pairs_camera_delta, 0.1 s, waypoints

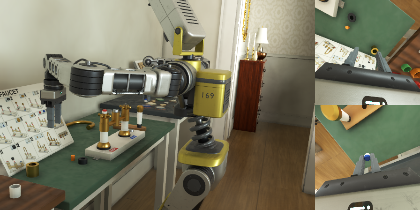R -62 -35 1875, -6 98 21, -82 -17 55, 18. L -364 61 1180, -6 98 20, -9 20 -98, 51. Base. Camera 502, 6 -98 -20

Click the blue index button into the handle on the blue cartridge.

R: position x=-22 y=-4 z=-88 rotation rx=-0.4 ry=+0.0 rz=-0.1 grip=-17 | L: position x=-1 y=+0 z=+0 rotation rx=-0.2 ry=+0.1 rz=+0.4 | base forward=+0 left=+0 turn_left=+0.0
